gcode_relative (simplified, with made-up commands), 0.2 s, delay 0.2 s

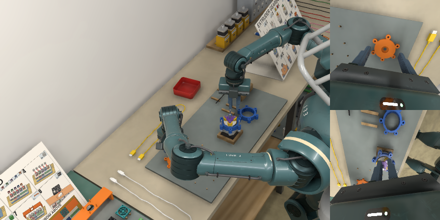R 424 -10 150, 1 -1 -100, -88 -47 0, 15. L 511 252 49, 0 0 -100, 100 -1 0, 78. Base. Camera -209 940 1193, 54 -50 -68, -74 -66 -10

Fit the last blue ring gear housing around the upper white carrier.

T1 G91 G1 X1.6 Y-33.3 Z-25.8 A0.2 B0.1 C3.7 S65.1
